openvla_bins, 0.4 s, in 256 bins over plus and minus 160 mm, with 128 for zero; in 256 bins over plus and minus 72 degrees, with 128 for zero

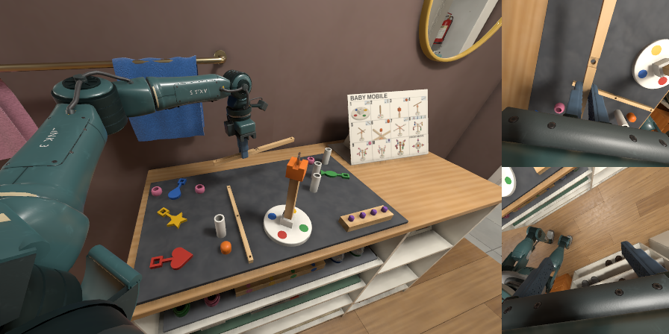R 427 43 158, -1 76 65, 100 -2 3, 110. L -24 -46 611, 6 79 61, 41 54 -74, 11. Base. Head 28 36. Camera 1327, 0 -81 -58

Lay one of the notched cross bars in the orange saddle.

128 128 128 128 128 128 255 161 110 53 129 115 117 0 128 128 128 128 128
